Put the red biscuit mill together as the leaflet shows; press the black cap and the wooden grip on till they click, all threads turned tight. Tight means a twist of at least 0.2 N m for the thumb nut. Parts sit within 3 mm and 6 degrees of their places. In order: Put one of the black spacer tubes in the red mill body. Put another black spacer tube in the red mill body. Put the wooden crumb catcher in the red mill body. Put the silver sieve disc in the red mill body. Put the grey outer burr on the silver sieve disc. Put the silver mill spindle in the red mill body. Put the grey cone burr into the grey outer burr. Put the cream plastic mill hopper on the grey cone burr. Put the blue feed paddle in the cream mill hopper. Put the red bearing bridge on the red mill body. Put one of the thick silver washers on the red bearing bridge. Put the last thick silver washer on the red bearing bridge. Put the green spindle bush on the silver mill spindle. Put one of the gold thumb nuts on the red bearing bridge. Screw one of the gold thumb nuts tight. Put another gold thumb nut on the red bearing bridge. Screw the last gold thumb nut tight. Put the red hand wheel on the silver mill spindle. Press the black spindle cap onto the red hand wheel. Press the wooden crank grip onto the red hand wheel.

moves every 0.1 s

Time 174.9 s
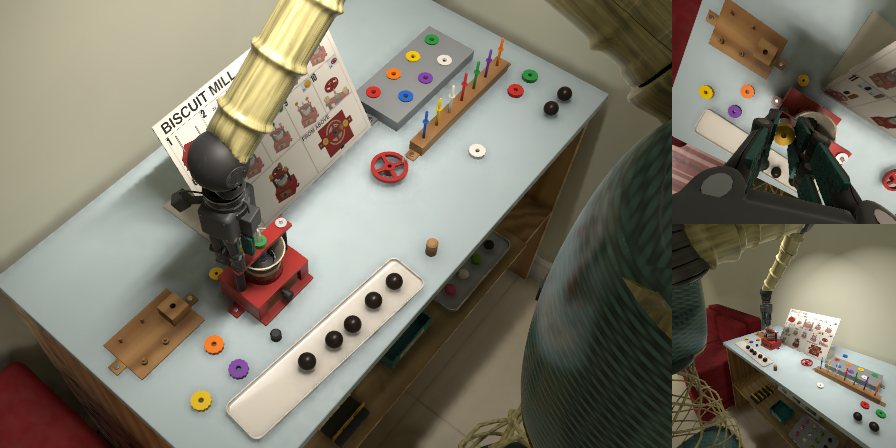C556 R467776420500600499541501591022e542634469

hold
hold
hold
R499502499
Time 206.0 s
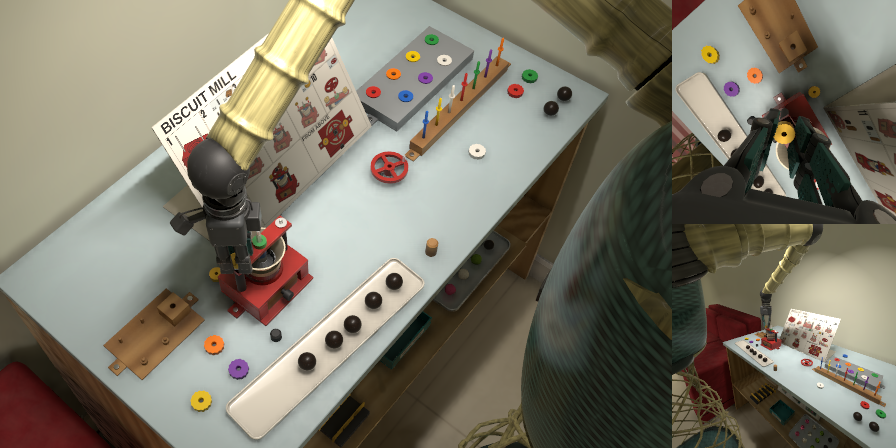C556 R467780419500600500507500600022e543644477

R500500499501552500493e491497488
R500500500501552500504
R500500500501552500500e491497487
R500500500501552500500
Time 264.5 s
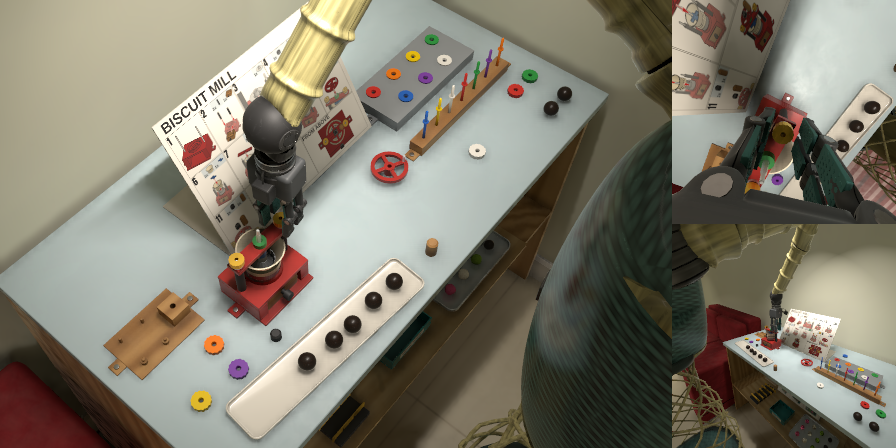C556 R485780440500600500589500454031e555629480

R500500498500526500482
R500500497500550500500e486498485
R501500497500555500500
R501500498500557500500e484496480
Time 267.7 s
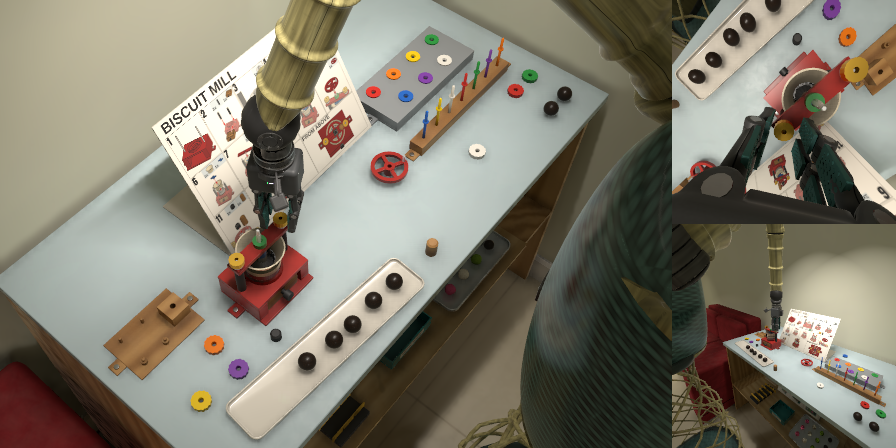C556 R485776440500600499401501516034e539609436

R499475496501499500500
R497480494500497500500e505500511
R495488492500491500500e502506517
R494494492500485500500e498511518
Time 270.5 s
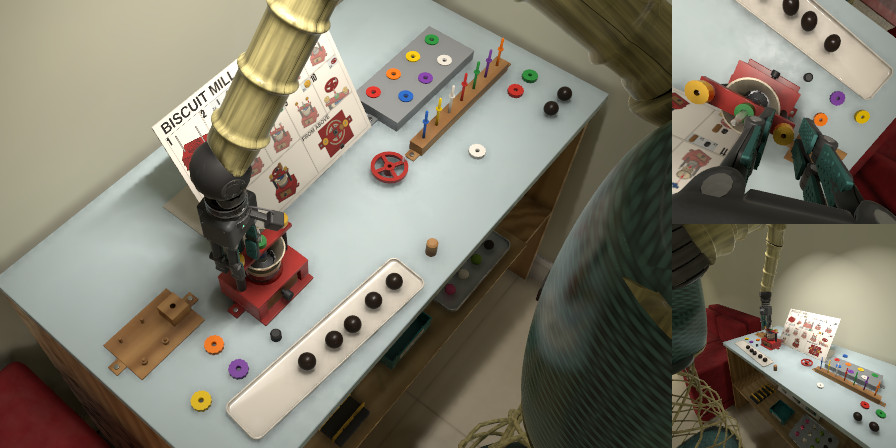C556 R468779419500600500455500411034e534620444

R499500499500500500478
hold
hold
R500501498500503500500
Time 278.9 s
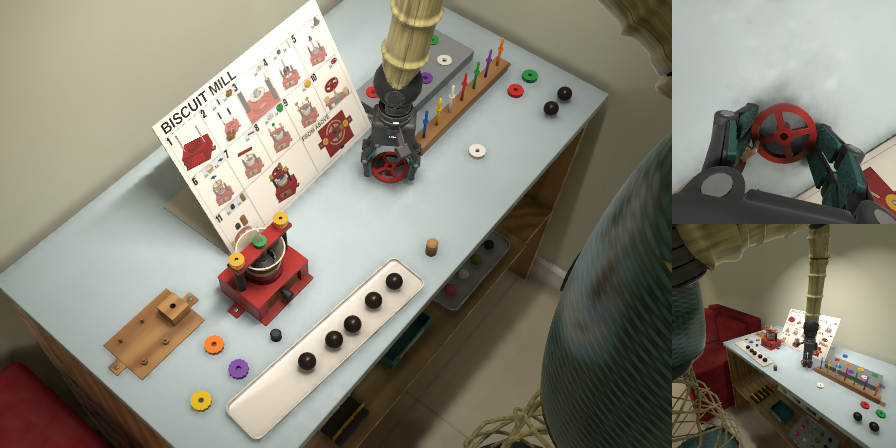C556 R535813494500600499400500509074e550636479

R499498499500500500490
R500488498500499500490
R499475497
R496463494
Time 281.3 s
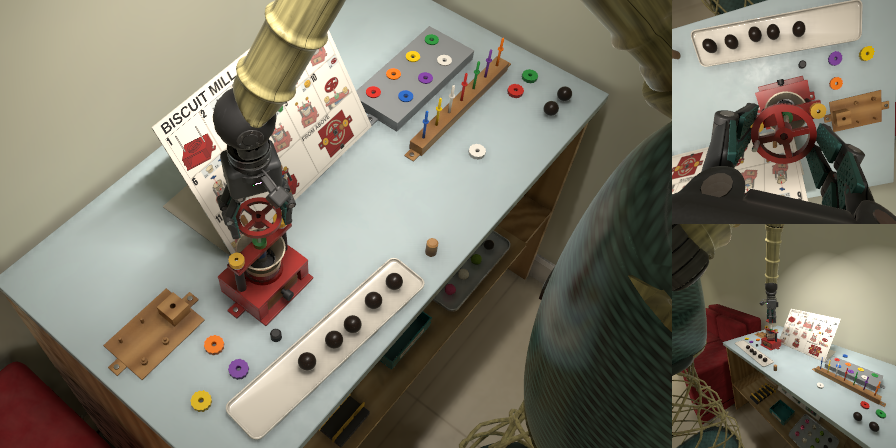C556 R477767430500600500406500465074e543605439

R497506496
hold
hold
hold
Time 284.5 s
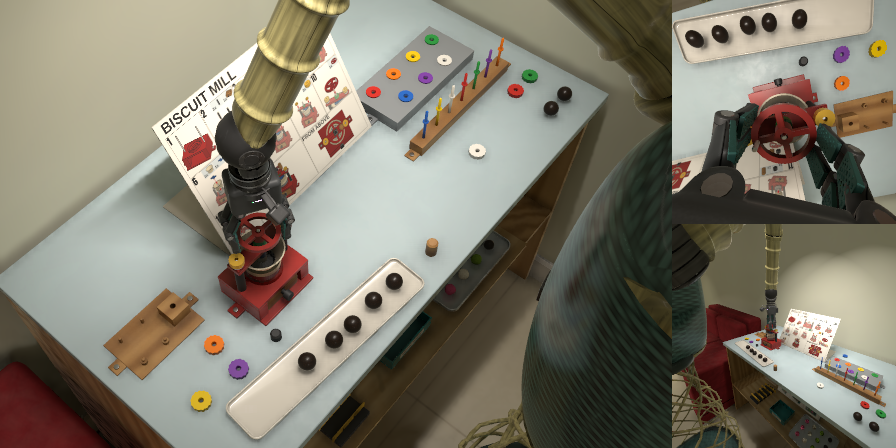C556 R476777430500600500406500466074e537611438

R500508498
hold
hold
hold
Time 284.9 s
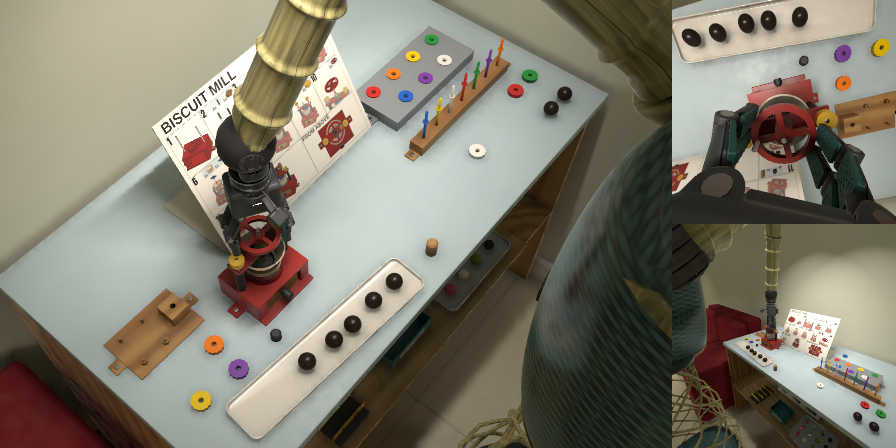C556 R476778430500600500406500466074e536612437

hold
R501501498500500500514
hold
hold
hold
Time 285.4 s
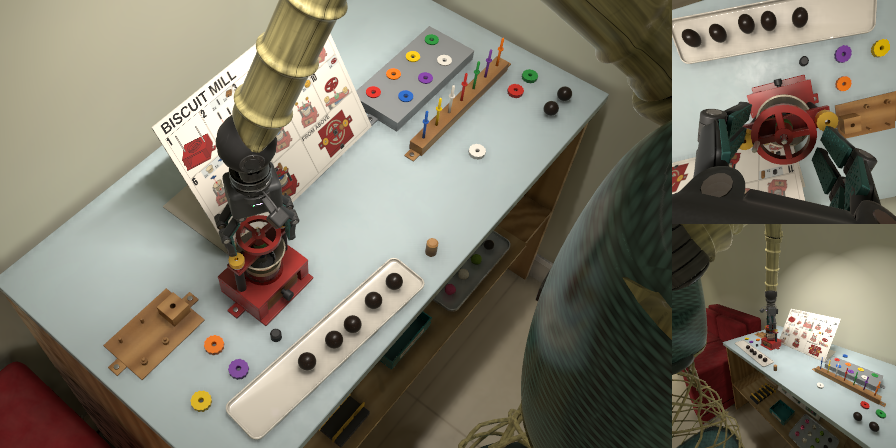C556 R476778430500600500406500466088e536612437

R500494499
R500484499
R501476495500499500494e508498514
R503472488500498500500e509495511
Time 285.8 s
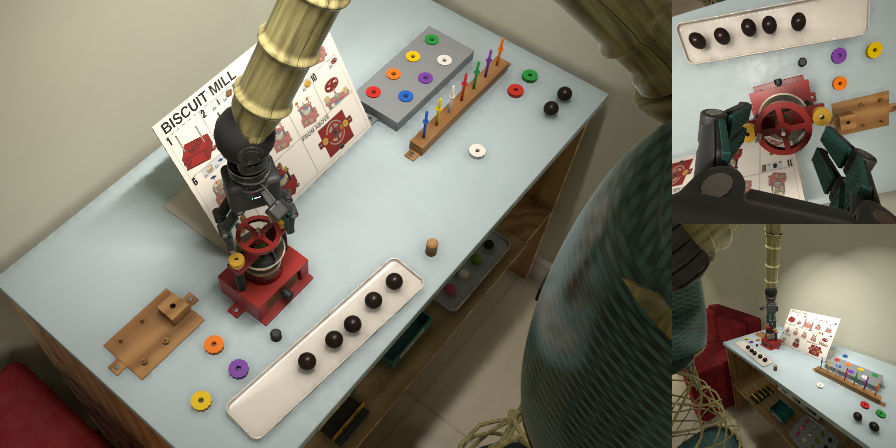C556 R476774430500600500406500466088e540608438

R505480477500495500478e503498503
R507495464500490500500e492506493
R508509454500487499484e483514487
R509515451501487500500e480518484
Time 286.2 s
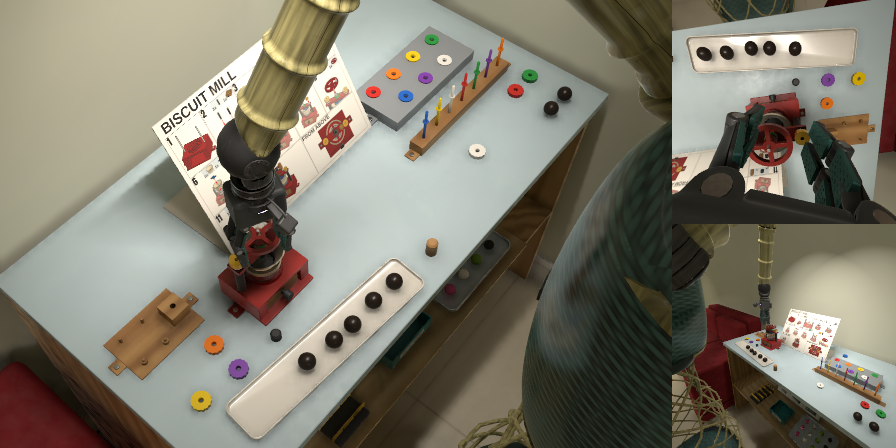C556 R479769416500600500412500453055e540604430

R508521457500489500497e478523486
R507527468500491500500e476529491
R505534481500495500500
R502540491
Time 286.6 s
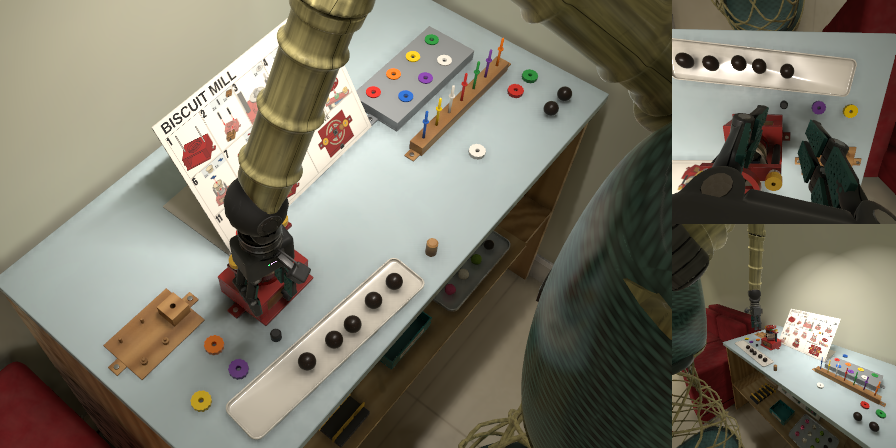C556 R482780403500600500418500442052e531611419

R500542497e475543511
R501542498e477546521
R501539499e481546525
R501535499e484542523
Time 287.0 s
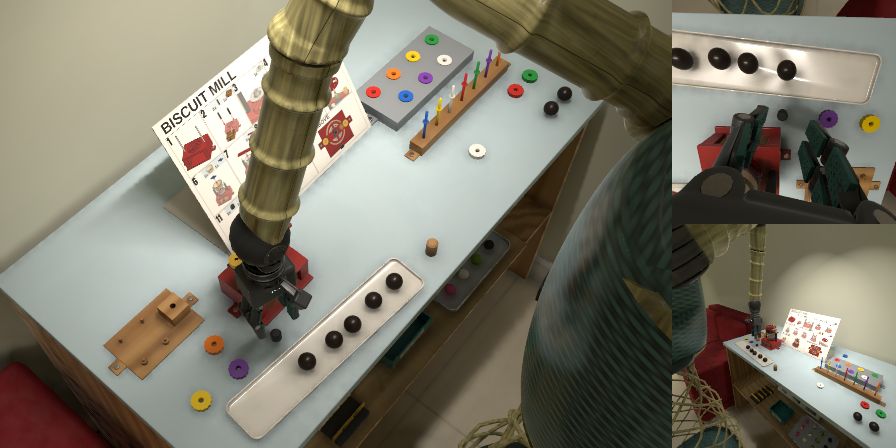C556 R482798402501600500418501442052e522626419

R501524499e489534521
R501511499
hold
R501499498
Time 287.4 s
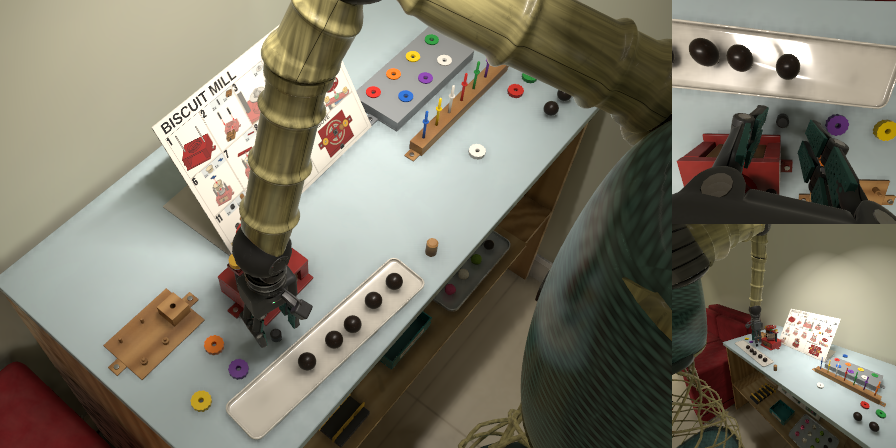C556 R482804402500600500418500442052e520631420

hold
hold
R501510498500499500482
R503520499500499500479e492529519
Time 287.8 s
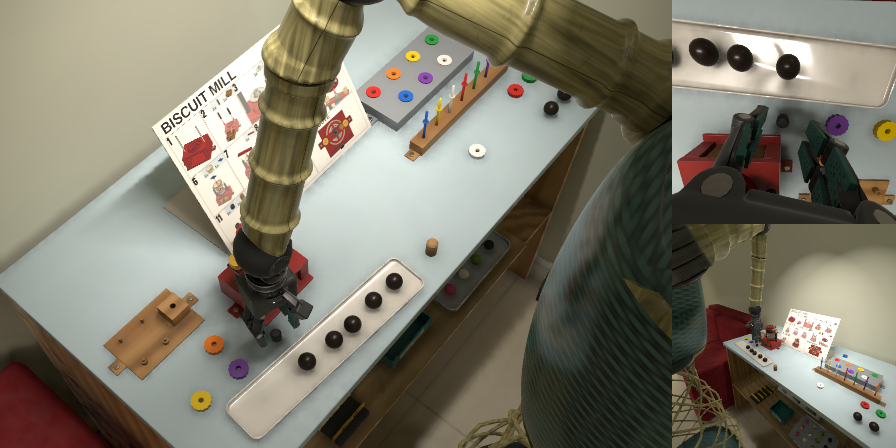C556 R482804402500600500418500442052e519632419

R503525499e492534523
R502523499e494533526
R501514498e496526524
Re499516521
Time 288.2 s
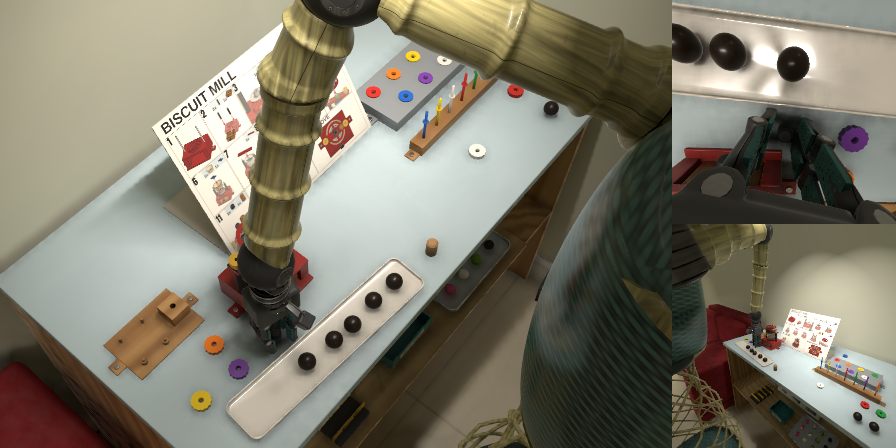C556 R483814403501600500419500442031e516640421

hold
hold
R501501498500500501469
hold
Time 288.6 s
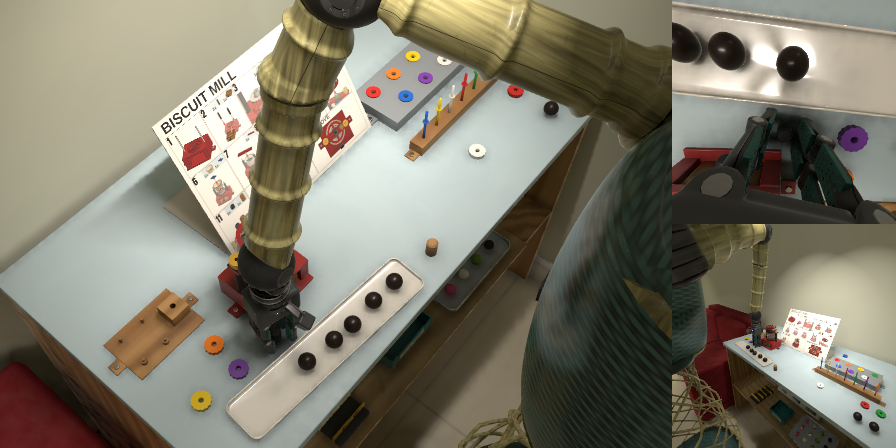C556 R483814403500600500419500442027e516640420

hold
hold
R500498499e502512527
R501487499e508505539
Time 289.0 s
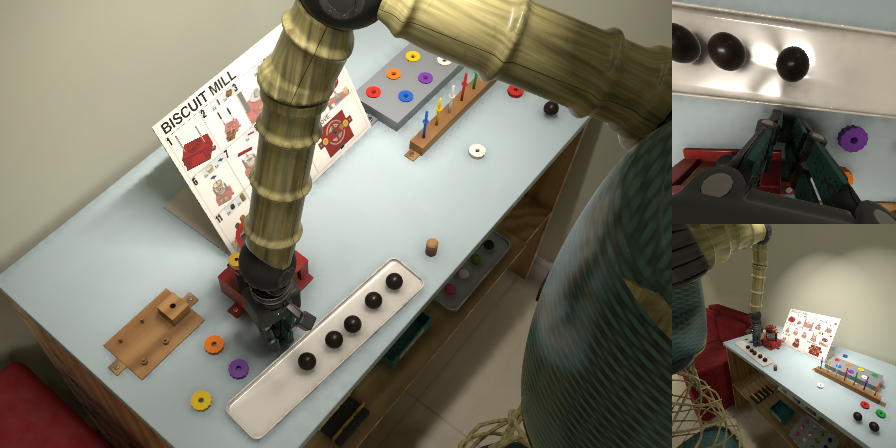C556 R483814403500600500419500442015e516640420

R501473498e514495543
R501459498e519484541
R501451497
R500447498500500499500
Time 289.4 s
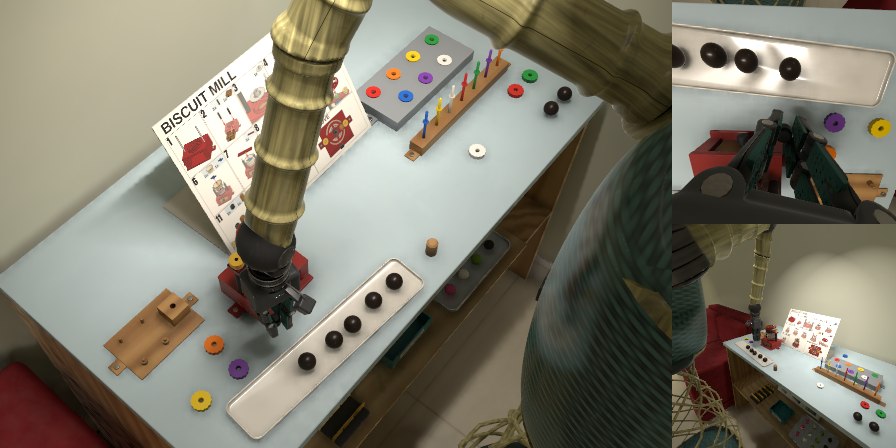C556 R483798403499600500419499442015e524627428

R500448498e526479540
R500451499e525483540
R500457501e522488536
R499469504500504500500e515496529
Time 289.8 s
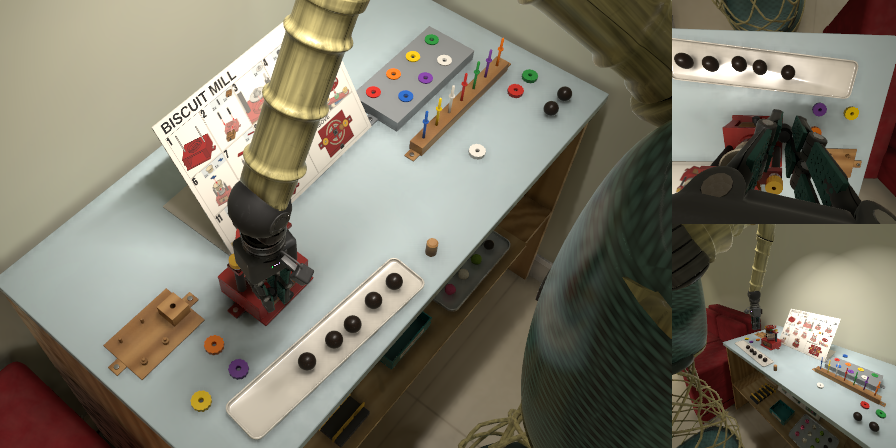C556 R483777403500600500419500442015e535613436

R499482505500509500500e508503522
R498490506500513500500e504506517
R497493508500516500500e501507513
R497494510500518500500e500507512
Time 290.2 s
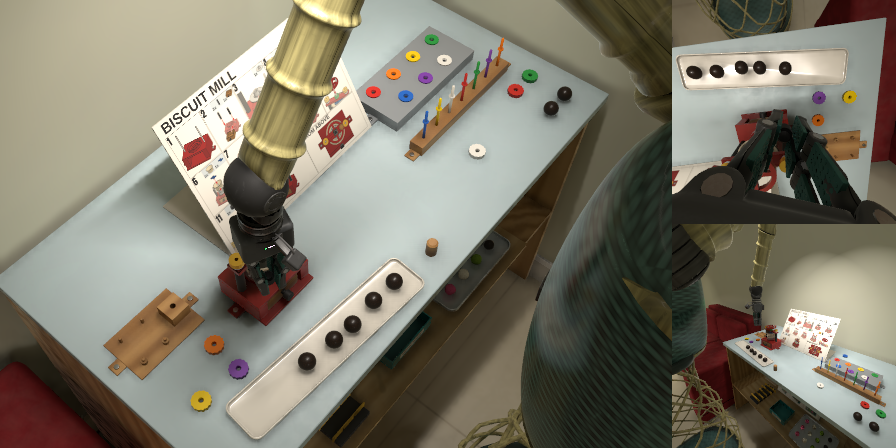C556 R481771407500600500409500458015e539609438

R498494511500519500500
R498496511500518500500
R497496511500518500500
R497496512500518500500
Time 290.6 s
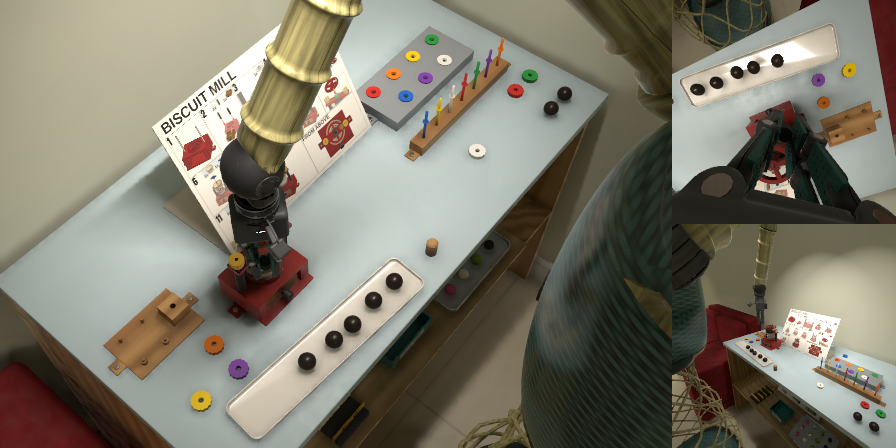C556 R480768412500600500401500484015e541606437

R497496512500518500500
R498497512500518500500e498511513
R498497512501518500500e497511513
R497497512501518500500e496510511
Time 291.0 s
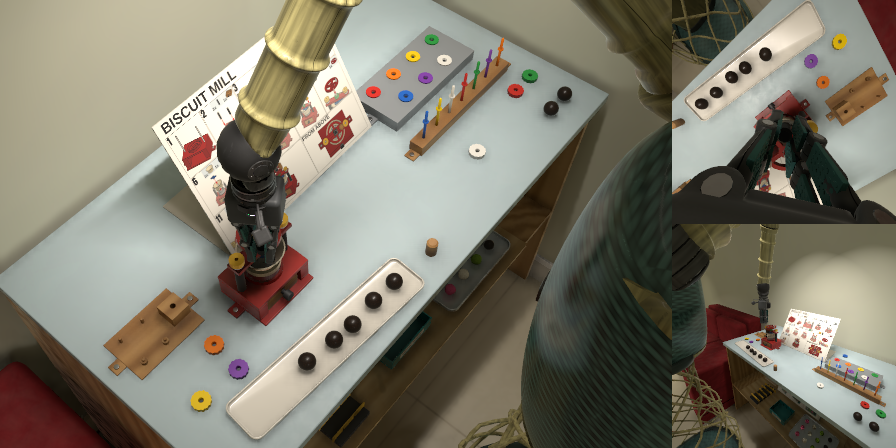C556 R479767418500600500401500512015e542605437

R497497511500518500500e496510509
R497498511500518500500e496511509
R497498511500518500500e495511509
R498498510500518500500e494511508
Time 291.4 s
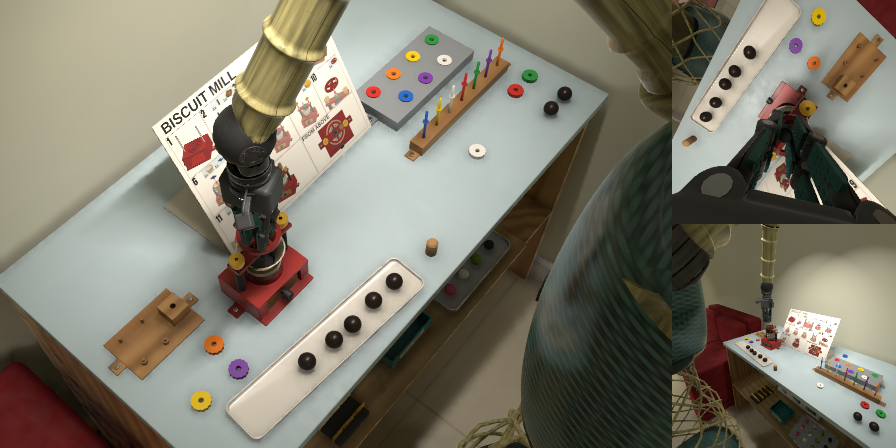C556 R477766424500600500408500539015e543604436

R498499510500518500500e493511506
R498499508501518501500e492510501
R498501507501516501500e491512501
R499507506500509500500e488517507
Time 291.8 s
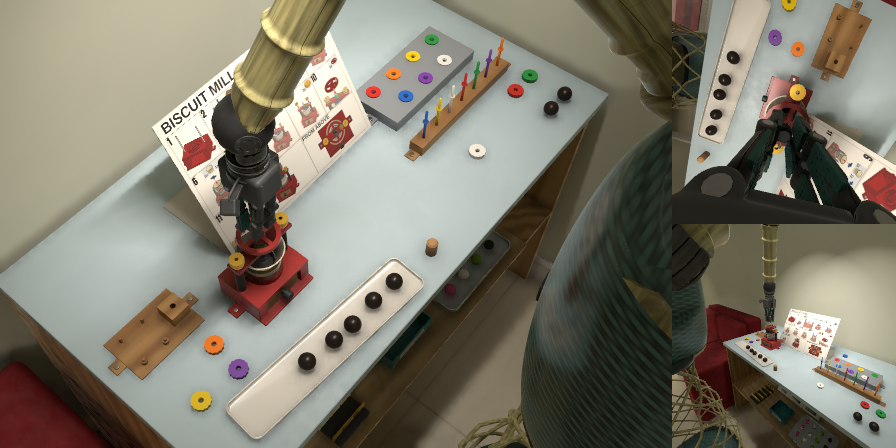C556 R476765428500600500421500561015e542603433

R499512505500503500500e487522513
R499510503e489520513
R500504500e492516512
Re494513511
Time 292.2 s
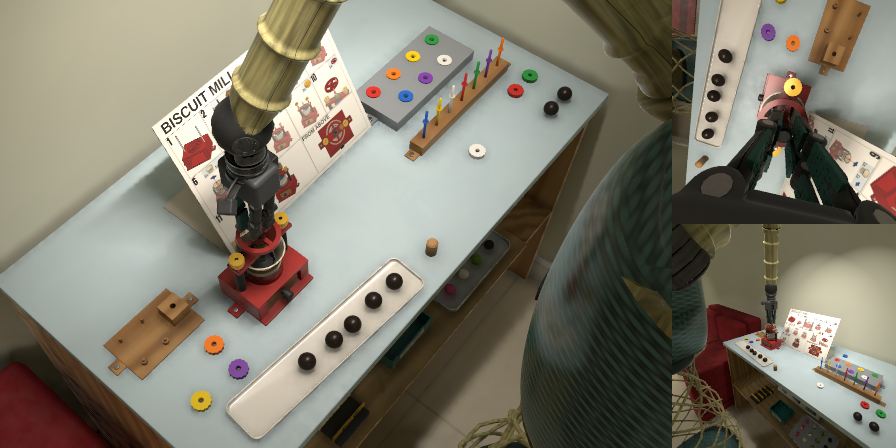C556 R476769430500600500423500564015e540605433

hold
hold
R501503499
R501506498
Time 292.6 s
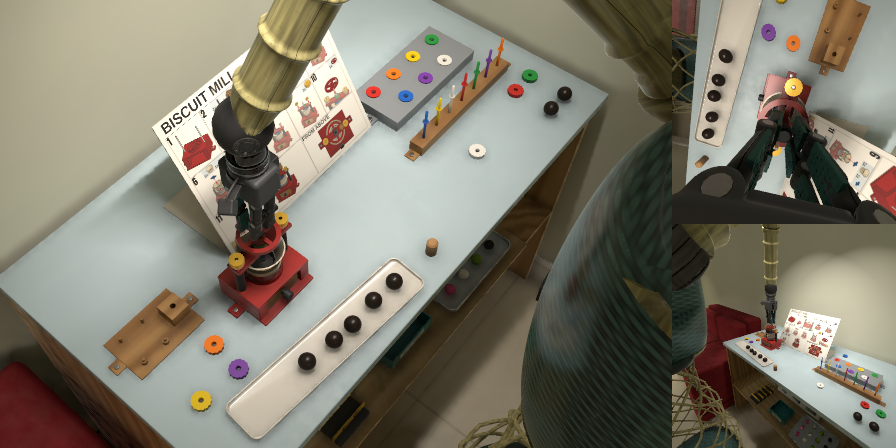C556 R476769430500600500423500563015e540605433

R501507497
R501506498
R501506499
R501506499
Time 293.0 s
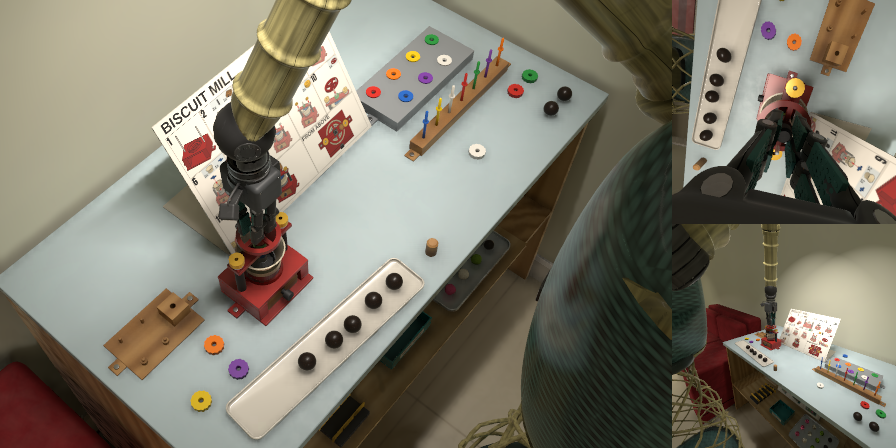C556 R476772430500600500423500563015e539607433

R500504498
hold
hold
R501500499
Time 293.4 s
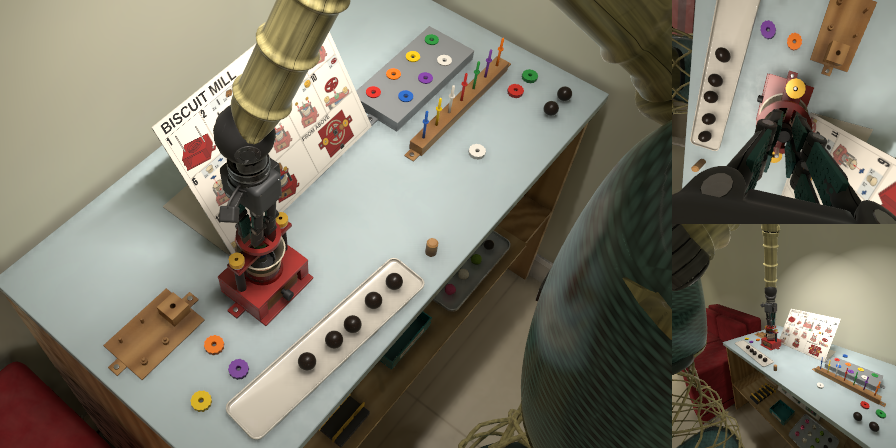C556 R476773430500600500423500563015e538608432

hold
hold
R500502498
R500503498
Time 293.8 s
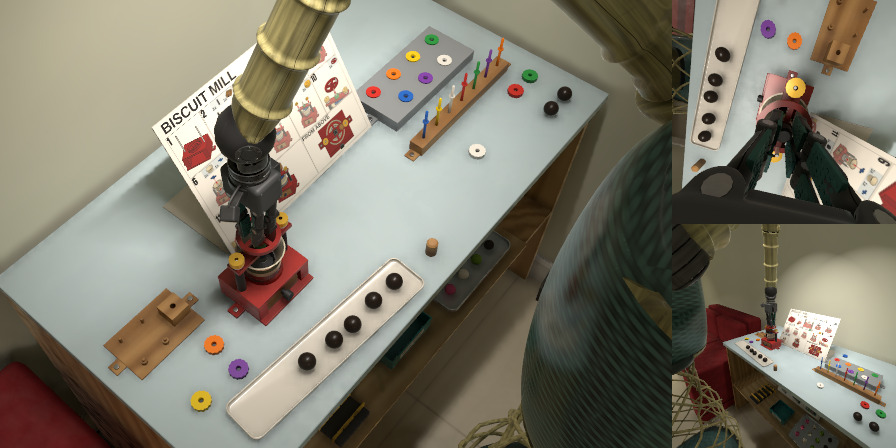C556 R476773430500600500423500563015e538608433

R500505498
R500506499
R501506499
R501508498
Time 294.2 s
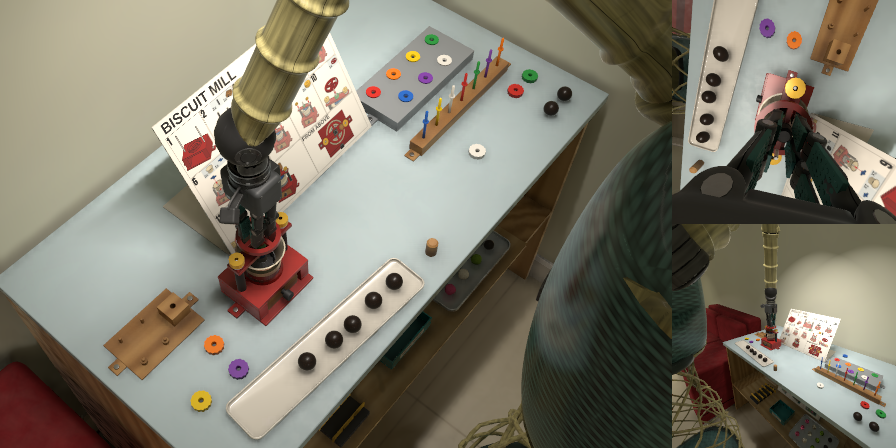C556 R476774430500600500423499563015e537609432

hold
hold
R501505498
R501503498
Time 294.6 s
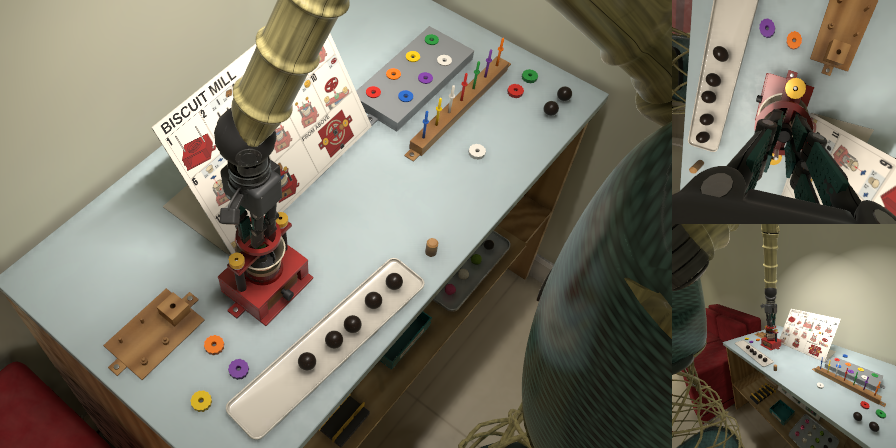C556 R476774430499600500423499563015e537608432

R501501498
R501500498
hold
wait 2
R501499498500500499514
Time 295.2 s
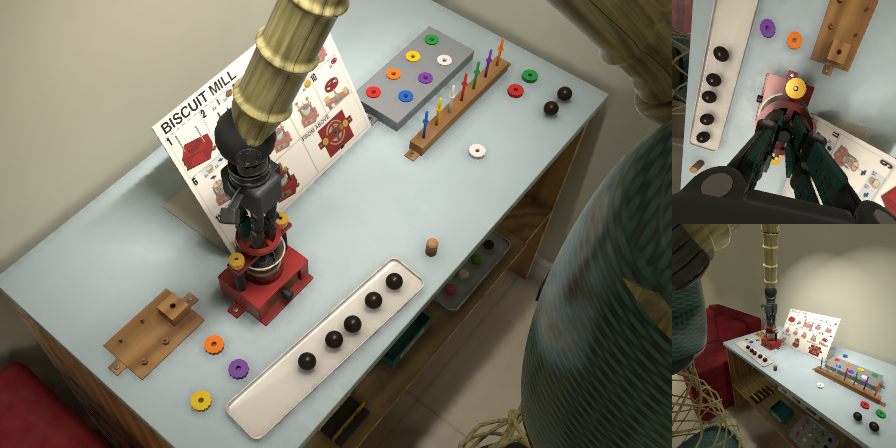C556 R476774430500600500423499563015e537608432

hold
hold
hold
R500494499
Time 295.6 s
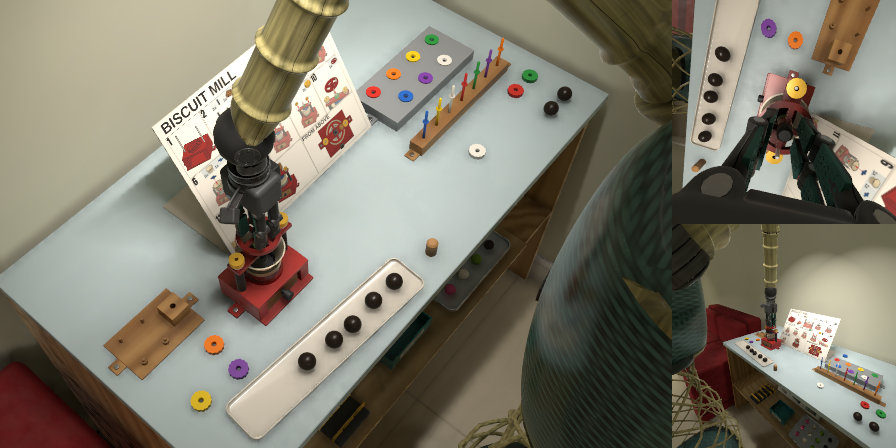C556 R476774430501600500423500563030e537608432

R500483499
R507477500500501501503
R520479502500502500500e514492517
R534488505500503500506
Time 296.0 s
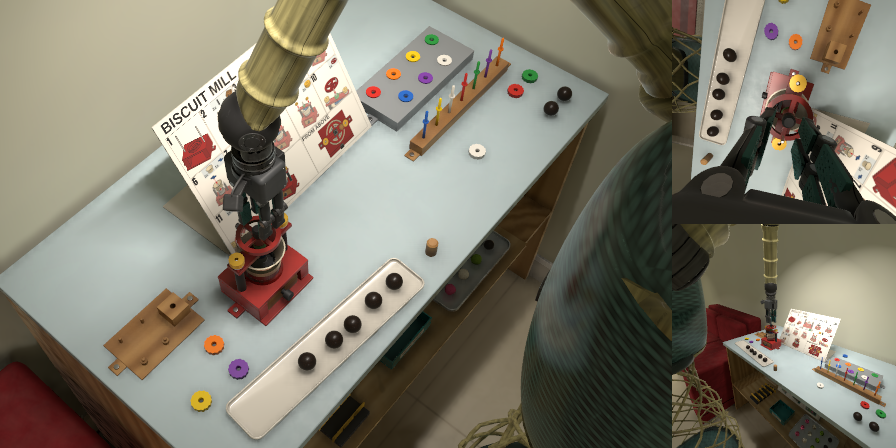C556 R480765431500600500424500565033e543601433

R544501507500504500500
R548512508500505500504
R547518508500505500500
R547522509500504499504
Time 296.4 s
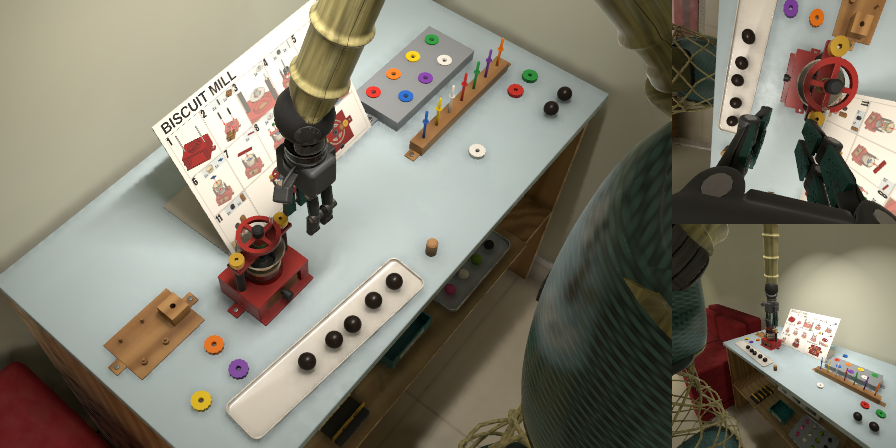C556 R497768435499600500428500569042e547597433

R547525509500504499500
R547526508500505500504
R547526508500505500500
R547527508501504499500
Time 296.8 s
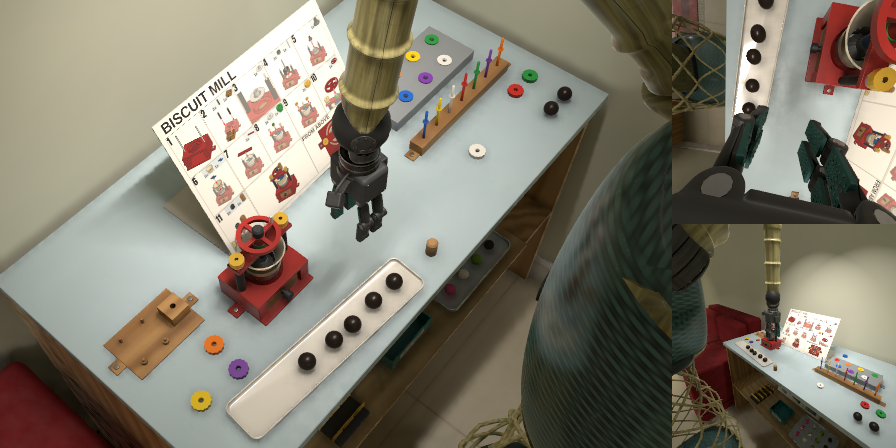C556 R517778439499600499433500574051e544602434

R547527509501504499500
R547527508500505500500
R547527508500505500500e484532520
R544526508501504500500e483533517
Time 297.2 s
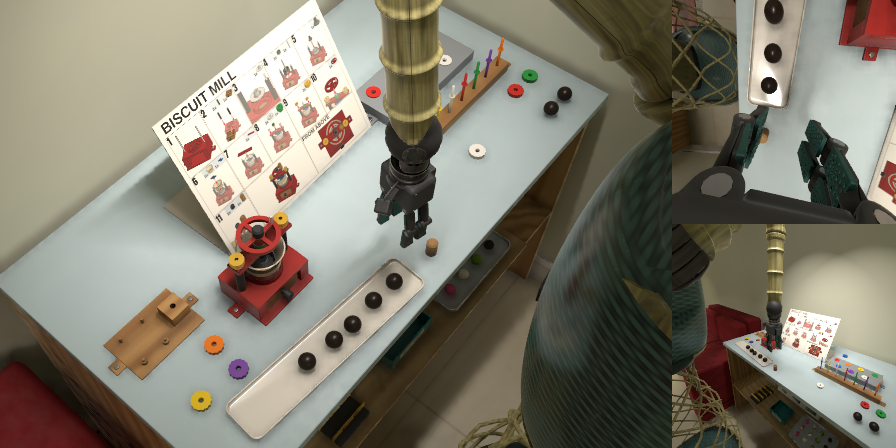C556 R540791444500600499439501579051e537612438

R537524506501504500500e486532518
R527522504e490530519
R517521502
R509516500
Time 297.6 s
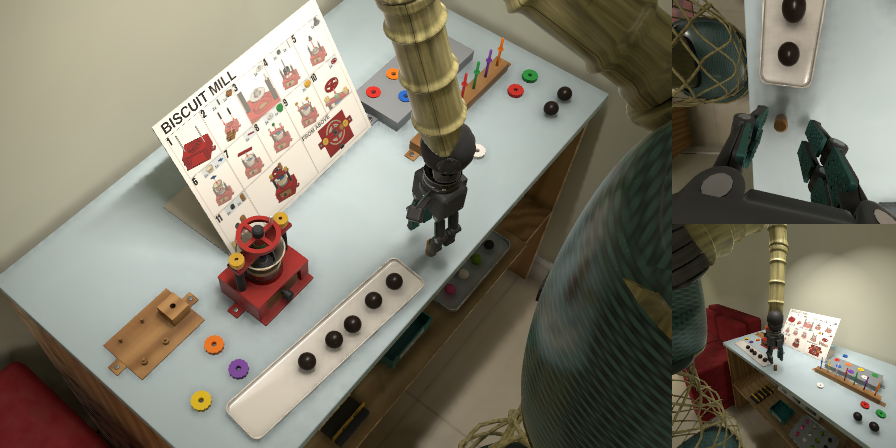C556 R552800447499600499442500581051e531624441

hold
R500502498
hold
hold
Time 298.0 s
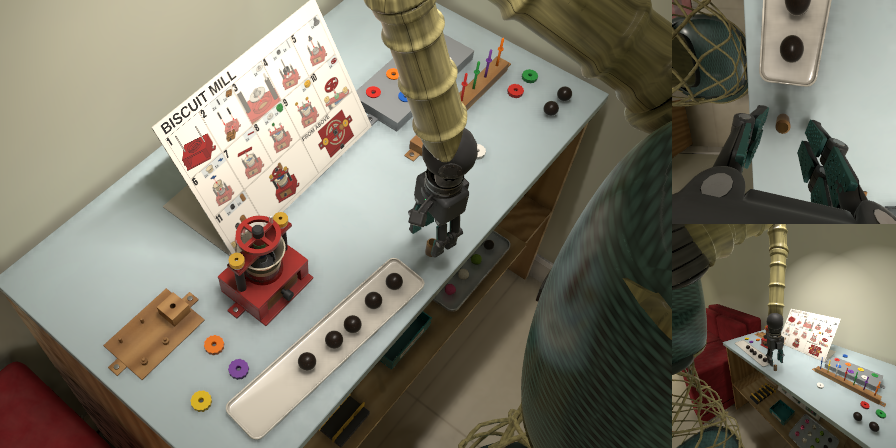C556 R553802447500600500442500581051e529626441

hold
R502508499500501499485
R503515499
R502520498
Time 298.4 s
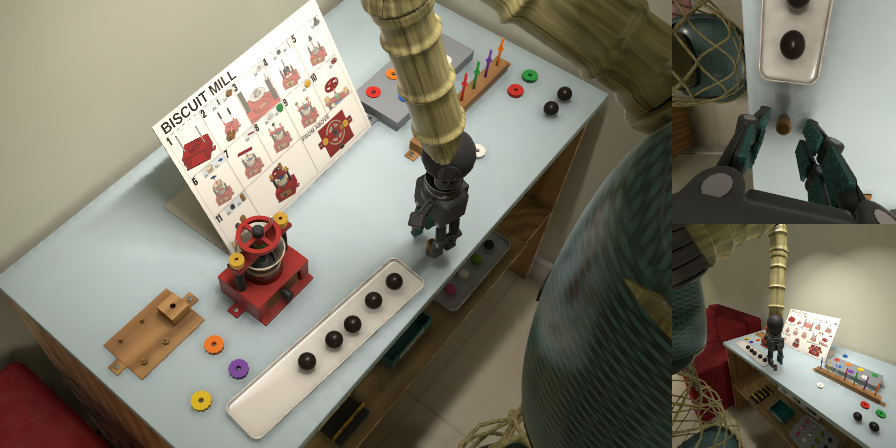C556 R553805447501600500442501582036e528630442

R501520498
R501513498
hold
hold
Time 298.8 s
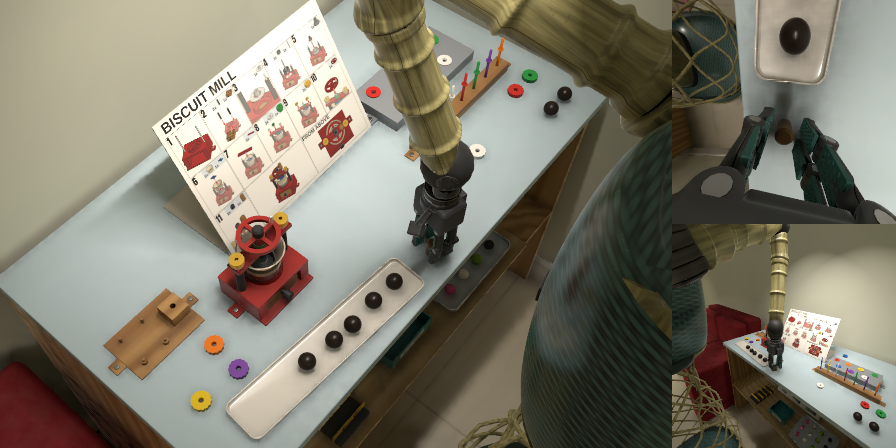C556 R553811447501600500442501582036e525636443

R501500498501500501464
hold
R500501498500500500500
hold
